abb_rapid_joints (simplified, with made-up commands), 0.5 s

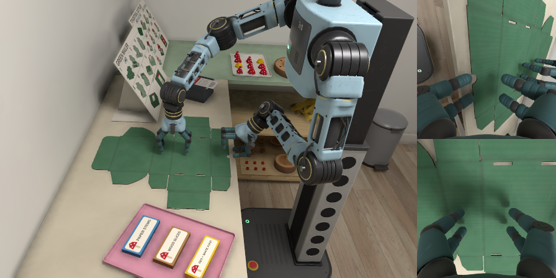R joints 68 7 -103 61 77 -66 -120, 485 -14 791, 0 0 -100, -100 0 0, 73, tips 19 -45 131, 19 45 131, -19 45 131, -19 -45 131. L joints -1 18 -74 110 -33 -83 -104, 291 -1 790, 61 0 -79, 79 0 61, 41, tips 19 29 113, 19 -28 113, -19 -28 113, -19 28 113. Torso joints 760. Base. Camera 403 960 1558, -3 -80 -60, -100 1 5
T_ROB_R: MoveAbsJ [68.0,6.6,-103.1,61.5,77.2,-66.4,-119.8], v10, fine, tool0;
T_ROB_R: g_MoveTo 73.4;
T_ROB_R: Set_thumb [18.6,-44.5,130.8];
T_ROB_R: Set_index [18.6,45.1,130.9];
T_ROB_R: Set_middle [-18.6,45.1,130.9];
T_ROB_R: Set_ring [-18.6,-45.1,130.9];
T_ROB_L: MoveAbsJ [-1.1,17.7,-74.0,109.8,-33.0,-82.8,-103.6], v10, fine, tool0;
T_ROB_L: g_MoveTo 40.9;
T_ROB_L: Set_thumb [18.6,28.7,113.0];
T_ROB_L: Set_index [18.6,-28.5,113.1];
T_ROB_L: Set_middle [-18.6,-28.5,113.1];
T_ROB_L: Set_ring [-18.6,28.4,113.1];
Set_torso [760.2];
Set_base [0.0,0.0,0.0];

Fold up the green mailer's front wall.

T_ROB_R: MoveAbsJ [64.6,3.4,-103.2,53.7,76.9,-64.0,-123.6], v80, fine, tool0;
T_ROB_R: g_MoveTo 73.8;
T_ROB_R: Set_thumb [18.6,-44.7,130.8];
T_ROB_R: Set_index [18.6,45.5,131.1];
T_ROB_R: Set_middle [-18.6,45.5,131.1];
T_ROB_R: Set_ring [-18.6,-45.5,131.1];
T_ROB_L: MoveAbsJ [0.4,17.0,-72.9,105.8,-31.3,-79.5,-103.0], v40, fine, tool0;
T_ROB_L: g_MoveTo 41.2;
T_ROB_L: Set_thumb [18.6,28.5,112.9];
T_ROB_L: Set_index [18.6,-28.6,113.0];
T_ROB_L: Set_middle [-18.6,-28.6,113.0];
T_ROB_L: Set_ring [-18.6,28.5,113.0];
Set_base [-0.1,0.0,0.0];
